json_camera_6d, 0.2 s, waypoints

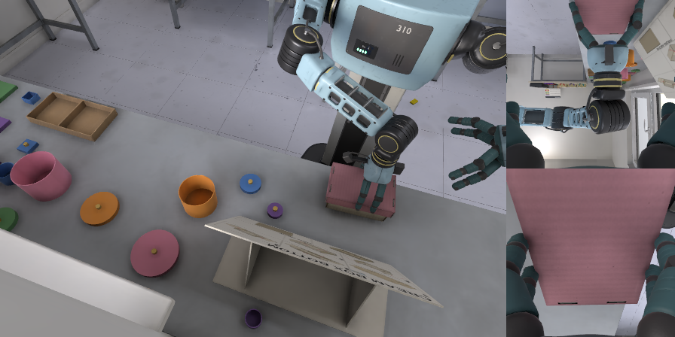R 319 52 819, 4 56 83, 28 -80 53, 112, tips 19 -66 131, 19 69 130, -19 68 130, -19 -65 129. L 448 -38 667, -76 11 65, -34 78 -53, 112, tips 19 84 120, 19 -83 120, -19 -83 120, -19 83 121. Base. Camera 781, -1 -57 -82
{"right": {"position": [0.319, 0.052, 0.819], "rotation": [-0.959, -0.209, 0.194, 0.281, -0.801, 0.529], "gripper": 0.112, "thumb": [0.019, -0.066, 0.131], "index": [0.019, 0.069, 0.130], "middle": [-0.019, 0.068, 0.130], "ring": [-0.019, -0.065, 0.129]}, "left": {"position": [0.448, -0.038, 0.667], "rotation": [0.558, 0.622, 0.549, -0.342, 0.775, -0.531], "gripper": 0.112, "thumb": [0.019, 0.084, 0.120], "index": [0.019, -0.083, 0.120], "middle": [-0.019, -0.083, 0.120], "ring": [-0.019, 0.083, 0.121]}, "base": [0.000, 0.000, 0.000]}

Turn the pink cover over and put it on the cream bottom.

{"right": {"position": [0.319, 0.052, 0.820], "rotation": [-0.959, -0.210, 0.191, 0.281, -0.802, 0.528], "gripper": 0.104, "thumb": [0.019, -0.058, 0.133], "index": [0.018, 0.048, 0.136], "middle": [-0.019, 0.047, 0.136], "ring": [-0.019, -0.035, 0.134]}, "left": {"position": [0.448, -0.038, 0.667], "rotation": [0.558, 0.622, 0.549, -0.342, 0.775, -0.531], "gripper": 0.112, "thumb": [0.019, 0.084, 0.121], "index": [0.019, -0.083, 0.120], "middle": [-0.019, -0.084, 0.119], "ring": [-0.019, 0.083, 0.121]}, "base": [0.000, 0.000, 0.000]}
